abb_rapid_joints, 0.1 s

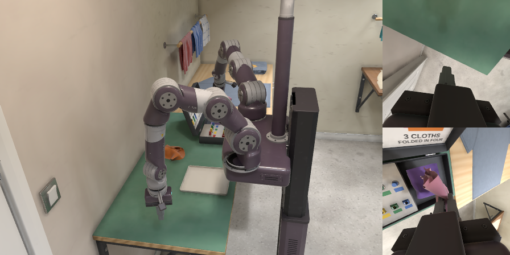R joints 63 64 -6 81 -43 18 -27, 289 -744 206, 1 -49 -87, 4 -87 49, 10. L joints 25 36 23 116 39 9 -136, 348 300 158, 3 -9 -100, -95 -31 0, 0. Torso joints 889. Base. Camera -45 1204 1040, 24 -85 -47, -97 -24 -6
T_ROB_R: MoveAbsJ [63.1,64.2,-5.7,81.0,-42.9,18.2,-26.9], vmax, fine, tool0;
T_ROB_R: g_MoveTo 10.5;
T_ROB_L: MoveAbsJ [25.1,35.5,22.7,115.6,38.8,8.5,-135.8], vmax, fine, tool0;
T_ROB_L: g_MoveTo 0.0;
Set_torso [889.4];
Set_base [0.0,0.0,0.0];

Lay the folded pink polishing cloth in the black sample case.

T_ROB_R: MoveAbsJ [64.8,72.7,-8.7,69.1,-35.1,21.4,-36.9], vmax, fine, tool0;
T_ROB_R: g_MoveTo 5.5;
T_ROB_L: MoveAbsJ [25.1,35.6,22.6,115.6,38.7,8.5,-135.7], vmax, fine, tool0;
T_ROB_L: g_MoveTo 0.1;
